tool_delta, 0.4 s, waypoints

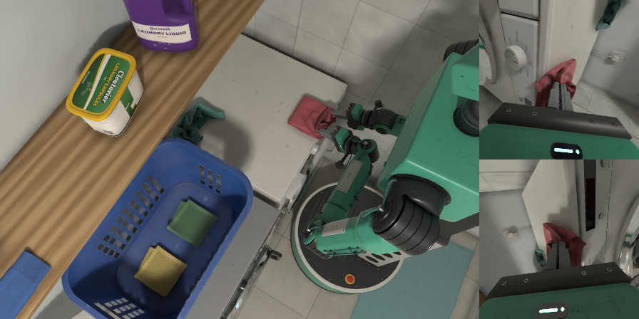R 357 1359 729, -75 49 45, 42 87 -24, 2. L 302 1360 646, -65 48 60, -42 -88 25, 2. Base. Camera 1403, -2 93 36, 100 2 0

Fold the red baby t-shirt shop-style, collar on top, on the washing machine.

R500505500500500500503 L499495500499501500502 B500500500
